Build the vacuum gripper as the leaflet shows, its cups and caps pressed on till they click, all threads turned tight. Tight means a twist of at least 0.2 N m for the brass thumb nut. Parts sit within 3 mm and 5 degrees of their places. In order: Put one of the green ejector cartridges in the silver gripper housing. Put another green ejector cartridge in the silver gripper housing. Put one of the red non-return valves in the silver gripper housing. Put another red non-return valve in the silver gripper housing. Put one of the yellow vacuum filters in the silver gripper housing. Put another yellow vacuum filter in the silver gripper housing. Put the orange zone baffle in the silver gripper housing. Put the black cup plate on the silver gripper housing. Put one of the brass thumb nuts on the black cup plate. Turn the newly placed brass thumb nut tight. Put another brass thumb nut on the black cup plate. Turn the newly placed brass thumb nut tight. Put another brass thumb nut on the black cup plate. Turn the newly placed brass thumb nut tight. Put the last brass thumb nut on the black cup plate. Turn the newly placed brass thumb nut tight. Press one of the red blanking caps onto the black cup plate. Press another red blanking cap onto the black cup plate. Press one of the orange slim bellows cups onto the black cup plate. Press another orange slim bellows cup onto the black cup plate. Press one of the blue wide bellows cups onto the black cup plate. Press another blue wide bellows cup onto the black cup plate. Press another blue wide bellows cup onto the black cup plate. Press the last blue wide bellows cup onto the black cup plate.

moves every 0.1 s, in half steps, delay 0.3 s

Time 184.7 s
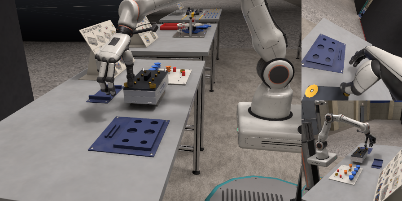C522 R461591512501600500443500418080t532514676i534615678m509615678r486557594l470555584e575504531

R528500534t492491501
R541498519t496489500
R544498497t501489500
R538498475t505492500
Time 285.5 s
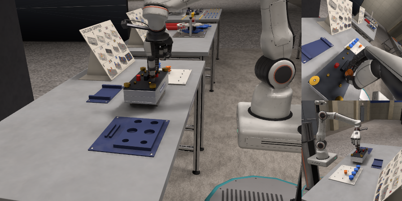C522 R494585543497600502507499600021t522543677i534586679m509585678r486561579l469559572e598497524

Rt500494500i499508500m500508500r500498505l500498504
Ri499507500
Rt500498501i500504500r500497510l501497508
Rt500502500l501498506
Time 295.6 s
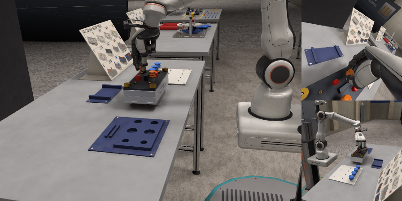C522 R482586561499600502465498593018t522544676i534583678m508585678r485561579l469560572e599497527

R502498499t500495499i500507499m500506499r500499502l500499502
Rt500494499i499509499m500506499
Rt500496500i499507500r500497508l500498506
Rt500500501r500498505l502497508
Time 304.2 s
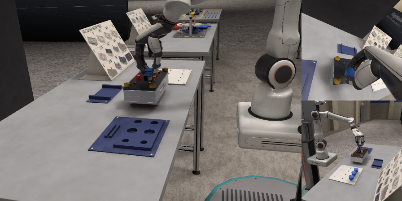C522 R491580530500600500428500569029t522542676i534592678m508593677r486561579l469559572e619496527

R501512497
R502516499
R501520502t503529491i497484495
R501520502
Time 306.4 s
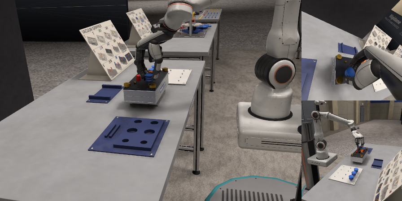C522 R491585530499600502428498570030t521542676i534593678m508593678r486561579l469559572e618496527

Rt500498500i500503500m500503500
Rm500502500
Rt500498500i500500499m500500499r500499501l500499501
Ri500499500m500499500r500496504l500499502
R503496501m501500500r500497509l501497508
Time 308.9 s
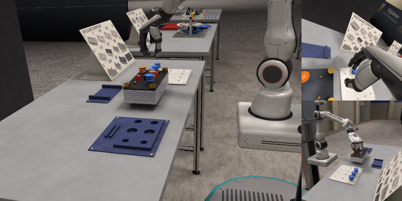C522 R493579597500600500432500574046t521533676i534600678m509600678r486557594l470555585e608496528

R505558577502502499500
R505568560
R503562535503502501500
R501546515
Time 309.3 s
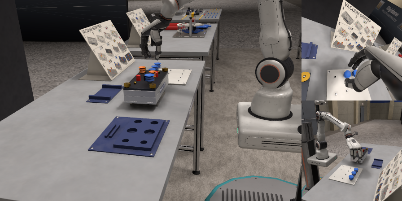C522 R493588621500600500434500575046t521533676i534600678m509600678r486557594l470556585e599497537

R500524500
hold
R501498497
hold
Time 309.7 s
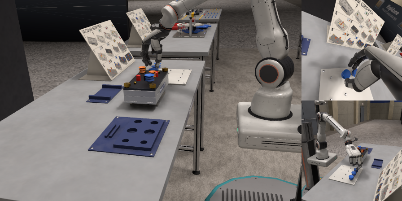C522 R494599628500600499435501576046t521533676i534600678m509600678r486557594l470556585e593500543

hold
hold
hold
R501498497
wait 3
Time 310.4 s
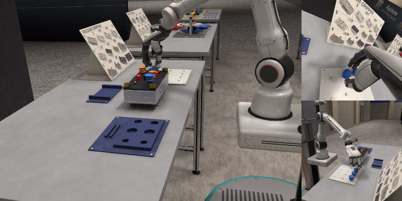C522 R494600628500600500435500576046t521533676i534600678m509600678r486557594l470556585e593499543

R499514498
R499526498
R499530498
R502520499
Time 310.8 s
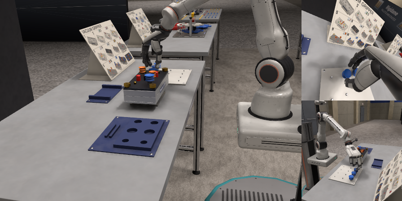C522 R493601627500600501435500576046t521533676i534600678m509600678r486557594l470556585e593499543

R502512499
hold
hold
Rt500503500i500497500m500497500
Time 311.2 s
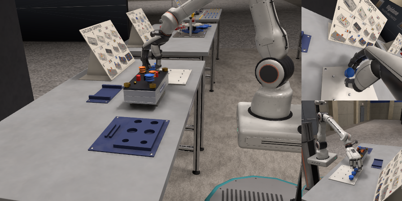C522 R493606627500600500435500576046t521533676i534600678m509600678r486557594l470556585e591500544

Rt500505500i500494500m500495500
Rm500495500
Rt500504500i500494500m500495500
Rt500504500i500494500m500495500
Ri500494500m500495500
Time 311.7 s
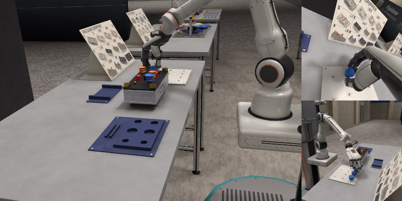C522 R493607627500600500435500576041t521535676i534597678m509598678r486557594l470556585e591500544

Rt500499500i500500499m500495500
Rt501511497i499494498m500496498r500500498l501500498
Rt502523494i498489497m500491496r500500496l501500496
Rt503528492i498487496m499490495r500500496
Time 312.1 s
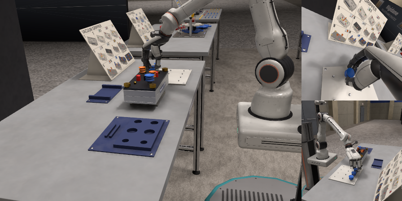C522 R493606627500600500435500576032t521538677i534591679m509592678r486557594l470556585e591500544

R502496499t502521494i498489497m499491496r500500496l501501496
R502484499t502521494i498488496r500500496l501501496
R502466499i498488497r500500496
R500446496t502522494m500490496r500501496l500501497
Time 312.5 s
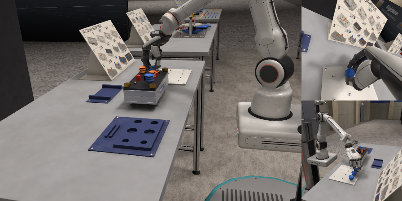C522 R493607627500600500435500576029t521540676i534590678m509591678r486557590l470556581e591500544

R498428490t502523494r499501496l500501497
R496416472500502500500t502525493i498486496m500489496r499501496l500501497
R491416454498504501500t503528491i498485495m500488495r499501496l500501497
R487424432500504500500t503530491i498484495m500487495l500501497
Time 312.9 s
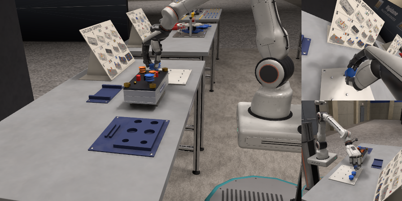C522 R493598627500600500435500576029t521540676i534590678m508591677r487557585l470557577e593499543

R484438416499504498500r500502498l500501498
R482454406499504498500r500502499
R481466404497504499500
R480474401497506499500r499502499
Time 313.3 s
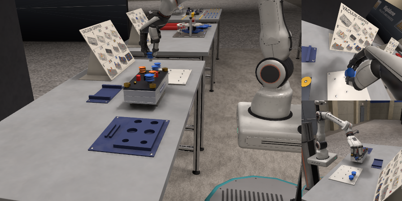C522 R491583618499600501437499577029t521540676i534590678m509591677r486558581l469558574e599497536

R479482397497506499500
R480488394497504499500
R480494396497504499500
R480496396497504499500
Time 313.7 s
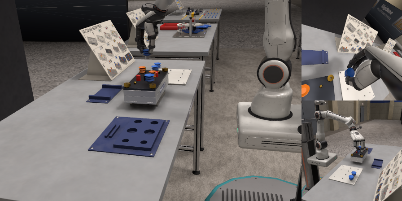C522 R487574595499600501440499580029t521540676i534590678m509591678r486560580l469559573e605496530

R478498395497504499500
R478500395497506499500
R480502396497506499500
R480504394497504499500
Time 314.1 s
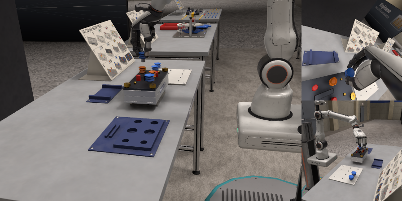C522 R483573572499600501443499582029t521540676i534590678m509591678r485561580l469559572e607496527

R480506396497504499500
R481514403497504499500
R484524416497504499500
R490532444
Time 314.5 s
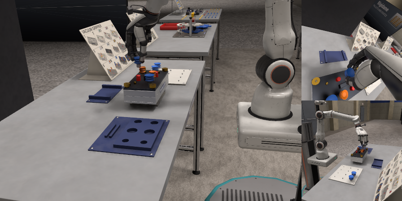C522 R479573550499600501447499585029t521540676i534590678m509591678r485561580l469559572e604496526

R494534472
R499520492
R502506499
hold
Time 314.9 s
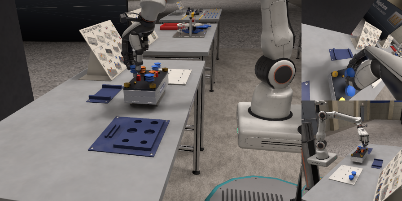C522 R476577535500600501449499586029t521540676i534590678m509591678r485561580l469559572e598497524

hold
hold
hold
hold
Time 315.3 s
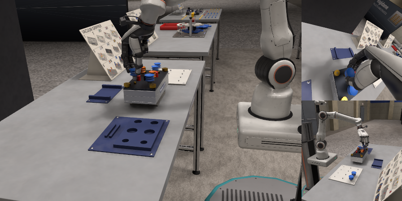C522 R476580534500600500449500586029t521540676i534590678m509591678r485561580l469559572e597497524

R503500503
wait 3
R501498502
R500502504
R500510504497500499500
R501516502
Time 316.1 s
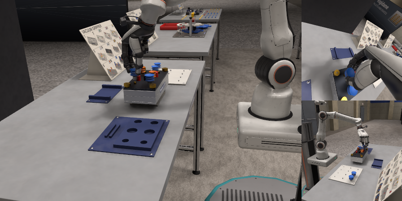C522 R476580534500600500449500586029t521540676i534590678m509591678r485561580l469559572e598497524

R503518501
R503518501
R501518502
R503516501
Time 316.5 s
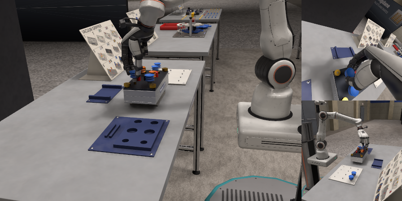C522 R475583534501600499449501586029t521540676i534590678m509591678r485561580l469559572e597497524

R503518501t504530491
R503524501
hold
hold
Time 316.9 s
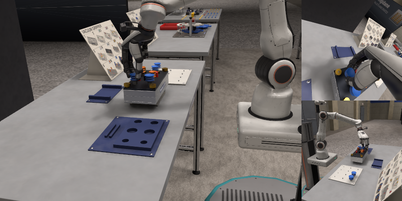C522 R475585534500600499449501586029t521540676i534590678m509591677r485561580l469559572e596497524

R501514502
R503506501
R503498501
R501490502
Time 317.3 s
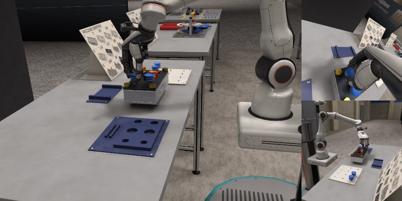C522 R475586534500600499449501586029t521540676i534590678m509591677r485561580l469559572e596497524

R501490502
hold
hold
Rt502515496i499492498m499493497
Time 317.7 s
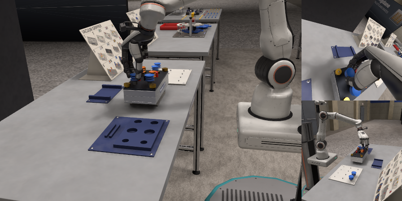C522 R476585534501600499449502586029t521540676i534590678m509591678r485561580l469559572e596497524

Rt500500499i500499500m500499500
Rt500499500i500501500m500501500
Rt500499500i500502500m500502500
Rt500499500i500502500m500502500
Rt500499500i500503500m500503500
Rt500497500i500504500m500504500
hold
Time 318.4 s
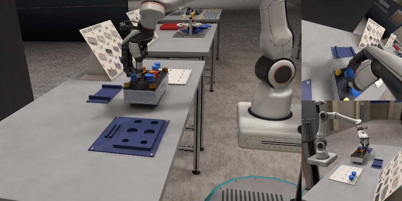C522 R475584534500600499449501586034t520536677i535592678m509593678r485561580l469559572e596497524

Rt501499500i500503500r500499501l500499501
Rt501501500i499502500r500500505l501497504
R503490501r501498505l500497508
R503474501r501498509l500499506
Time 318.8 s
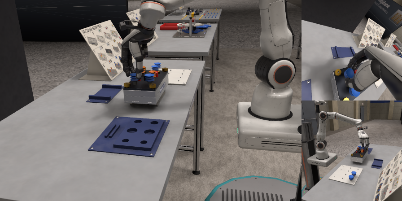C522 R475584534500600499449501586041t520534677i535596678m509597678r485561580l469559572e596497524

R503464507t500498500i500503500m500503500r500499506l500500503
R504466518r499500505l501500502
R511476541500498500500r499500503l501500502
R517482568500494500500r500500503l501500502
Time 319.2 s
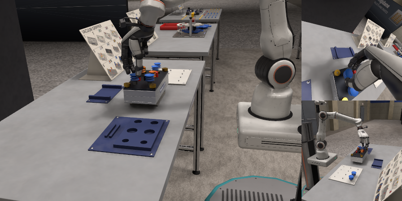C522 R475582534500600499449501586041t521535677i534598678m509597678r486558586l468556579e597497524

R521488590500492500500l501500502
R523494602501494502500r500499502l501500502
R523498602501494502500
R524498604503494501500r500499501l500499502
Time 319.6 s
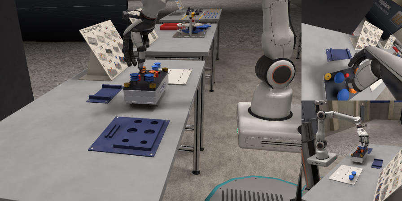C522 R478576545501600499446501584046t521533676i534600678m509600678r486558592l469556582e601496525

R523498602503494501500
R524500604503492501500
R524502604503492501500
R522504605503494501500
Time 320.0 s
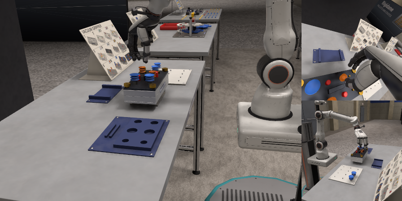C522 R481576565501600499442502582046t521533676i534600678m509600678r486557594l470556584e605496527

R521506603503494501500
R523508602503494501500
R524510604503494501500
R523514602503494501500
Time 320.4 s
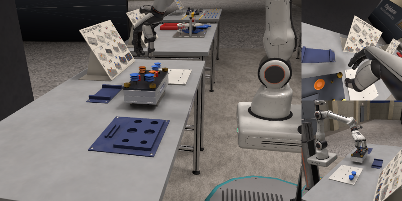C522 R486577590501600499437501578046t521533676i534600678m509600678r486557594l469555585e605496529

R521518601503494501500
R523522600503494501500
R522530599503494501500
R521540597503494501500
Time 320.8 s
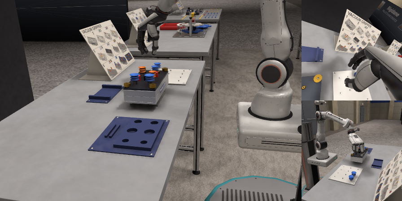C522 R490579613500600499433501574046t521533676i534600678m509600678r486557594l469555585e601497534

R518552583503494501500
R515562569503494501500
R511564547
R504554522
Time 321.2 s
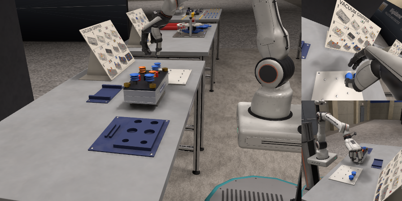C522 R494585632501600499430501571046t521533676i534600678m509600678r486557594l469555585e594499543

R502536506
R501516497
R501502497501500502500
hold
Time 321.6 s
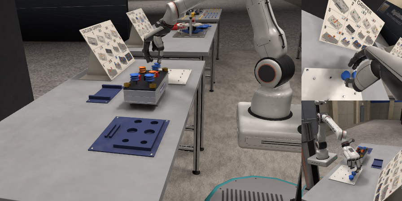C522 R496599643500600499428501569046t521533676i534600678m509600678r486557594l469555585e590502551

hold
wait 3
R500498496
hold
hold
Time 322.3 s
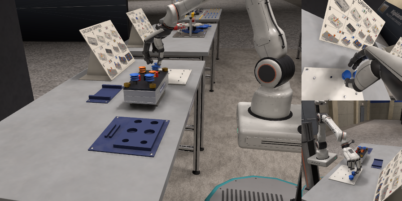C522 R496601643500600500428500569046t521533676i534600678m509600678r486557594l469555585e589502551

hold
R503510497
R507524495
R507528495
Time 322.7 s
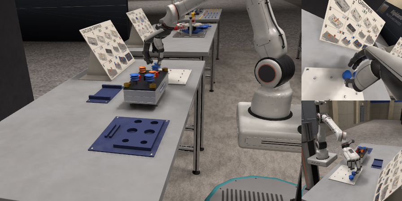C522 R496600643500600500428500569046t521533676i534600678m509600678r486557594l469555585e589502551

R506522498
R502510499
R501504497
hold
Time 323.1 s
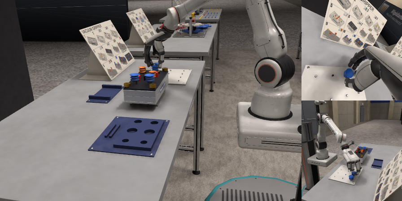C522 R497605642500600500428500569046t521533676i534600678m509600678r486557594l469555585e589503552

Rt500503500i500495500m500497500
Rt500505500i500493500m500495500
Rm500495500
Rt500504500i500493500m500494500
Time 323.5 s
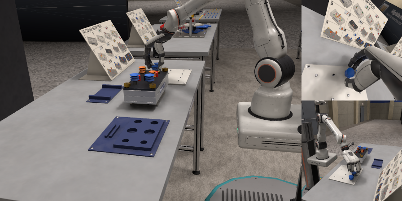C522 R497606642500600500428500569046t521533676i534600678m509600678r486557594l469555585e589503552

Rt500504500i500493500m500495500
Rt500499500i500498499m500495500
R502498499t500501500i499497499m500499500
Rt501513497i499492498m500495498r500500498l501501498
